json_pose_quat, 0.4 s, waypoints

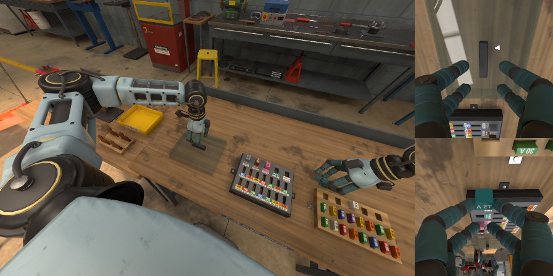R 474 -234 118, -3 45 -89, -100 -7 0, 20, tips 19 -17 131, 19 18 131, -19 12 130, -19 -13 130. L 425 241 113, 0 0 -100, 100 6 0, 38, tips 19 27 131, 19 -27 131, -19 -27 131, -19 27 131. Base. Camera 120 35 588, 54 29 -79, 47 -88 0
{"right": {"position": [0.474, -0.234, 0.118], "rotation": [0.158, -0.711, 0.664, 0.170], "gripper": 0.020, "thumb": [0.019, -0.017, 0.131], "index": [0.019, 0.018, 0.131], "middle": [-0.019, 0.012, 0.130], "ring": [-0.019, -0.013, 0.130]}, "left": {"position": [0.425, 0.241, 0.113], "rotation": [0.001, 0.685, 0.729, 0.001], "gripper": 0.038, "thumb": [0.019, 0.027, 0.131], "index": [0.019, -0.027, 0.131], "middle": [-0.019, -0.027, 0.131], "ring": [-0.019, 0.027, 0.131]}, "base": [0.000, 0.000, 0.000]}

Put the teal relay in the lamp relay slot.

{"right": {"position": [0.477, -0.125, 0.116], "rotation": [0.159, -0.711, 0.664, 0.170], "gripper": 0.005, "thumb": [0.019, -0.015, 0.131], "index": [0.019, 0.015, 0.130], "middle": [-0.019, 0.014, 0.130], "ring": [-0.019, -0.016, 0.130]}, "left": {"position": [0.424, 0.241, 0.113], "thumb": [0.019, 0.027, 0.130]}}
